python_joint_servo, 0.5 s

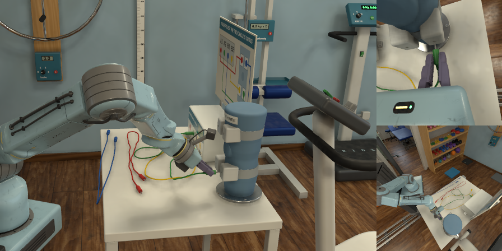R joints 104 55 66 123 -148 60 -86, 347 -487 94, 34 -68 -65, -90 -44 -1, 11. Torso joints 528. Base. Camera -817 -719 673, 91 23 -35, 26 -96 4
arm.servo_j([1.816, 0.952, 1.143, 2.150, -2.578, 1.044, -1.504])
arm.gripper.move(0.011)
torso.move(0.528)
base.move(0.000, 0.000, 0.000)

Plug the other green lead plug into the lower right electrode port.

arm.servo_j([1.802, 0.962, 1.131, 2.106, -2.560, 1.019, -1.522])
arm.gripper.move(0.000)
